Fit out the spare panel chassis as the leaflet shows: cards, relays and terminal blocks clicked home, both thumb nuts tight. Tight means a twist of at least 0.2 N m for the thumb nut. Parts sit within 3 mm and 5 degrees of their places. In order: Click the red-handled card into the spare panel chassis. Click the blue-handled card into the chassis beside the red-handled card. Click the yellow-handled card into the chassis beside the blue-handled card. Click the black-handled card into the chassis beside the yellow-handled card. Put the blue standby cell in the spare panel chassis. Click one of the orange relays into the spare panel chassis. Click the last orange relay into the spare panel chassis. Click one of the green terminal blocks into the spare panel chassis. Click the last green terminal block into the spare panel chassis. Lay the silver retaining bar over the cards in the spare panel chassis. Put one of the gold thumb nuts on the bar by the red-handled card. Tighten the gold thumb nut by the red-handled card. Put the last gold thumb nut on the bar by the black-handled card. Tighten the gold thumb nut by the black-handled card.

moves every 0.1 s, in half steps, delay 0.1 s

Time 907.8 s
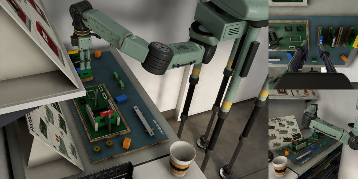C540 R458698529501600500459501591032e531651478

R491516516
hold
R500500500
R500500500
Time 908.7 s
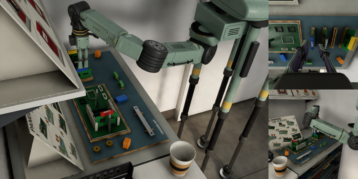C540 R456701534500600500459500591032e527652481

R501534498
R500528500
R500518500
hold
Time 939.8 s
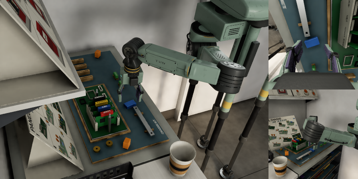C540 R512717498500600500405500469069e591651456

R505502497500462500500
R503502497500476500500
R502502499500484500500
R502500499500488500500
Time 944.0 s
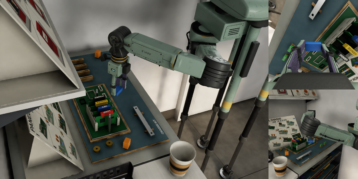C540 R496706500500600500458501409049e578647458

R427484516500426500500e427500516
R434490515498426501500e434506515
R441498513498426501500
R447510513499430502500
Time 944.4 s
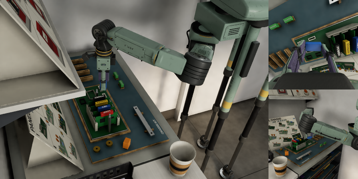C540 R482703504501600500512500401049e562648461

R449534513499452502500
R451556512499476502500
R469558506
R487546503
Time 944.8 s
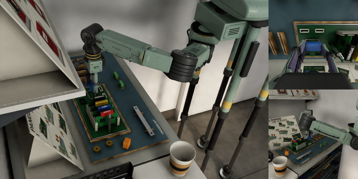C540 R470713506500600500541500409049e551650465

R498524501
hold
R500500500500500500500
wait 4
R500508500
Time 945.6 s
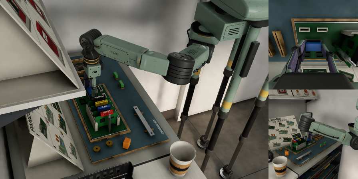C540 R470716507500600500541500409049e550651464

R500514500
R500518500500498500500
R500516500
R500510500
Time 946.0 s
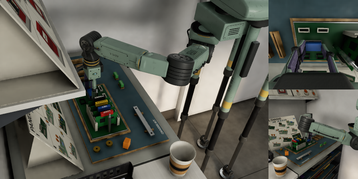C540 R470719507500600500542500409049e550653464

R500504500
hold
hold
R500502500500500500515
R500500500500500500508
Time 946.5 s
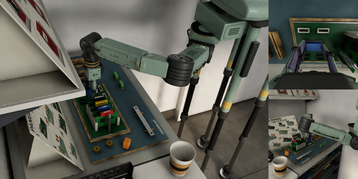C540 R470720507500600500542500409050e550653464

hold
hold
hold
hold
R500486500
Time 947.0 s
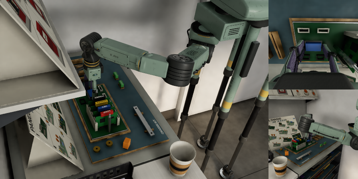C540 R470720507500600500542500409057e550653464

R500472506
R500466531
R498470562500498500484
R497478595501478498500
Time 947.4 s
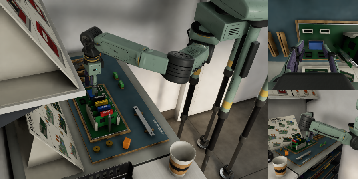C540 R470714511499600500542500409057e549650465

R496486615501460498500e439506533
R497494628500454500500e431512539
R497498628500456500500
R497498626500462500500
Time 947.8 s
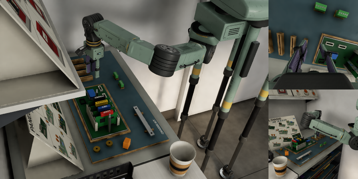C540 R470712535500600500564500423041e538650473

R497498628502464501500e429506562
R497500628502464501500e428518566
R497500628502462501500e432508577
R497498619500466500500
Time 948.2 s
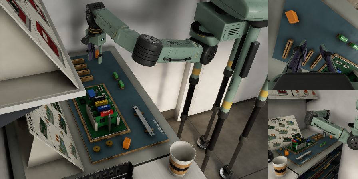C540 R469711562500600500583500444041e523649486

R497498609502470501500
R497500586502476501500
R498500562502482501500
R499500529
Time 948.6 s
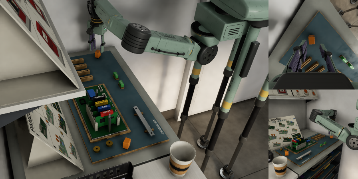C540 R469711583500600500592500462041e513647503

R500500508
hold
R500500500500500500500
hold
hold
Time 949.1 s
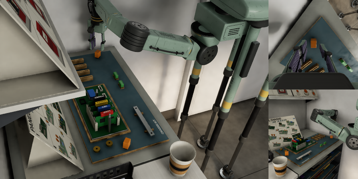C540 R469711586500600500593500464041e512647506

hold
R501516498
R502534499
R502540499
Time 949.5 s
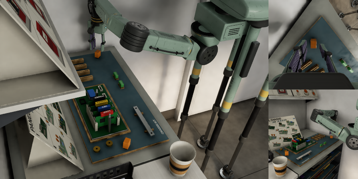C540 R469713585500600500593500464041e511648506

R500534500
R500520500
R500508500
hold
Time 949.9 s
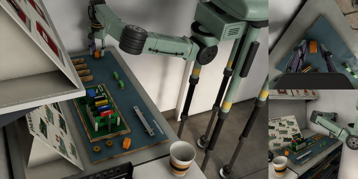C540 R469719585500600500593500464041e510651505

R500500500500498500460
hold
hold
hold
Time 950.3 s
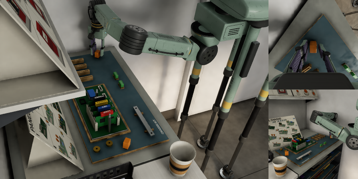C540 R469719585500600500593500464030e510651505

hold
hold
hold
hold
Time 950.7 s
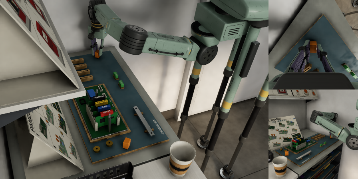C540 R469719585500600500593500464020e510651505

R500492500
R499482496
R494472469
R490468437500496500500
R486472405500478500500
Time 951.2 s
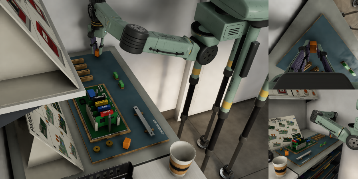C540 R469716583500600500593500464020e512649504

R481478385500460500500
R479486376500454500500e552494431
R481490373500456500500
R481492373498460499500
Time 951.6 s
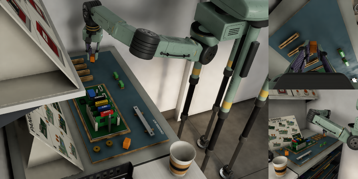C540 R465711560500600501599500487020e522646490

R478490374498462499500
R478492374498460499500
R480496374500458500500
R481502377500458500500
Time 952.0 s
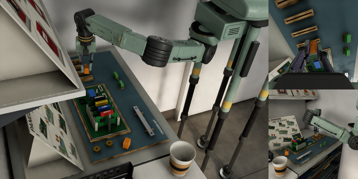C540 R460709534500600500599500516020e532645479

R483506388500462500500
R487514418498478499500
R491520448
R494514476
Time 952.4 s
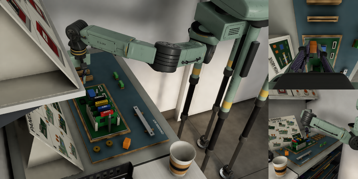C540 R457711511500600501591499541020e539647473

R498506493
hold
hold
hold
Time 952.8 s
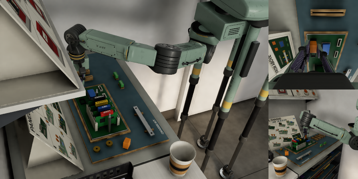C540 R456713508500600500591500541020e539648472

R500500500500498500500
hold
hold
R502506501
R501514502
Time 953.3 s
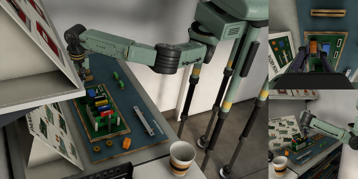C540 R456713508500600500591500542020e539648472

R499518502
R498518499
R500520500
R500522500
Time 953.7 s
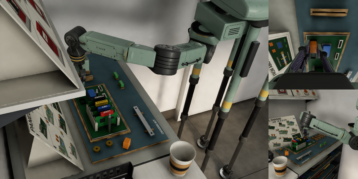C540 R456715508500600500591500541020e539649472

R500520500
hold
hold
R500504500
R500496500
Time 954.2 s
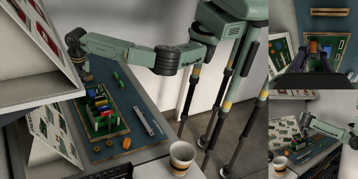C540 R456716508500600500591500541020e539649472

R500494500
hold
hold
R500496500500500500514
R500498500500500500508
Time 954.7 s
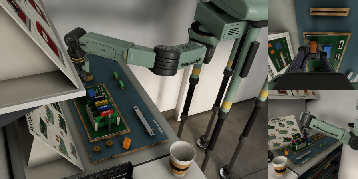C540 R456716508500600500591500541020e539649472

hold
R500502500
hold
hold
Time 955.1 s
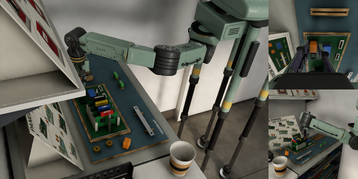C540 R456716508500600500591500541028e539649472

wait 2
R502478501
R502452499e508486502
R506432493
R512426487500502500500e516486496
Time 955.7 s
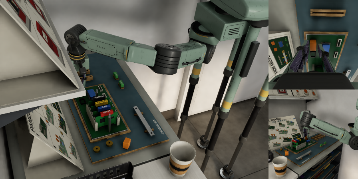C540 R456711508500600500591500541028e539647472

R525424467500512500500e532496482
R542432445500528500520e547496473
R553452434500560500500e556502468
R559466427500590500500e562512463
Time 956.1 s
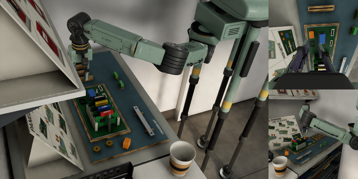C540 R463695499499600500596501528028e549645468

R569482415499604498500e571524459
R575492406499606498500
R580498402499604498500
R581500398500604500500e591518471
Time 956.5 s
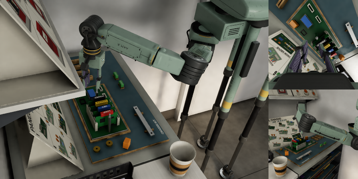C540 R477691481499600500589501455043e566651459

R581502400500602500500e588508480
R583504398499604498500
R578510403499608498500
R570518411498608499500
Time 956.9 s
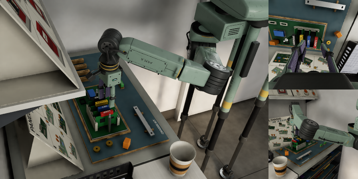C540 R492691462499600500543500410048e580653455

R562528424498598499500e565502499
R552538437498580499500e558478507
R543558447498548499500e549502503
R535576456500518500500e538534496
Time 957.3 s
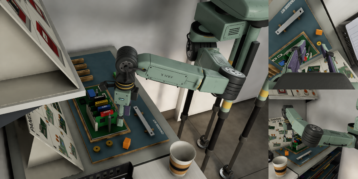C540 R505697446500600500475500403048e593655455

R520570472e524536494
R509548488
R501524498
hold
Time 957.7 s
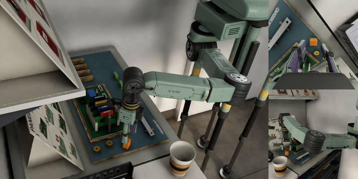C540 R510711439500600500468500405048e599662454

hold
hold
hold
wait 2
R502516501500502500500
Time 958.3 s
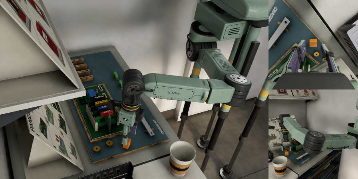C540 R510711439500600500468500405048e599662454

R502532501
R500540500
R501534498
R501520498
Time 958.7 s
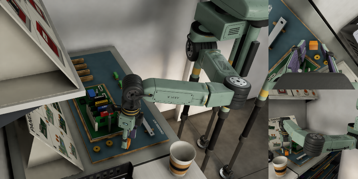C540 R510718439500600500467500406048e599665453

R500506500
hold
R500500500500500500460
R500500500500500500460
R500500500500500500460
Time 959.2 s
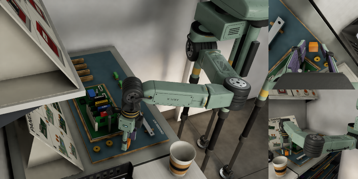C540 R510719439500600500467500406046e600666453

R500500500500500500460
R500500500500500500463
hold
hold
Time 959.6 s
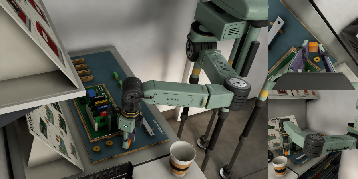C540 R510719439500600500467500406027e600666453

hold
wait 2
R500492500
R500480500
R500454500
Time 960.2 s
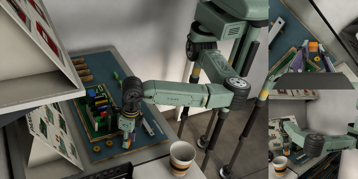C540 R510718439500600500467500406027e600666453

R500430500
R500404500
R495392505501498498500
R477396525501492498500
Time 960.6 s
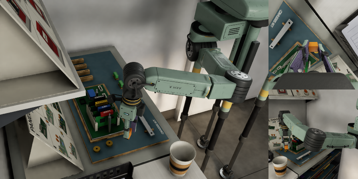C540 R510702439499600500467500406027e599659454

R455414550500482500500
R437452572500472500500
R425486585500466500500
R420508590500464500500
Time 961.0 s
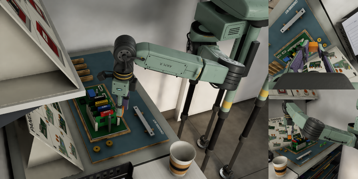C540 R500687451500600500482500402027e590648457

R420512590500464500500
R422512591502464501500
R419512592501464502500
R420510590499464502500
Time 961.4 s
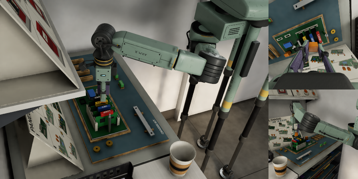C540 R482690472501600500512500401027e570643460

R419514594499462502500
R425530587500462500500
R432548577501464502500
R450574555501476502500
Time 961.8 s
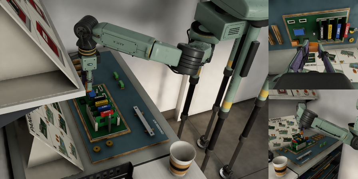C540 R466696491501600500538500407027e552643467

R471588531
R489578511
R497556503
R501530498
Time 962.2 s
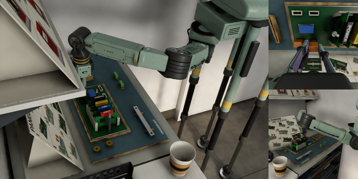C540 R462710495500600500542500409027e548648467

hold
hold
hold
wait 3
R500508500
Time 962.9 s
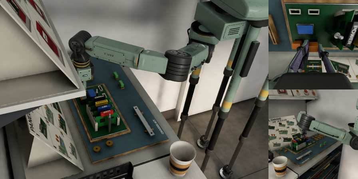C540 R462712495500600500542500409027e548650466

R498516499501502498500
R498520499
R500518500
R502518501
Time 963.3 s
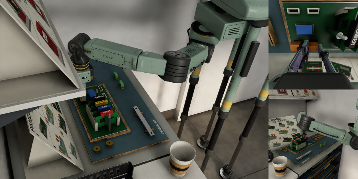C540 R462715495501600501541500409027e547651466

R500522500
R500520500500500500500
hold
hold
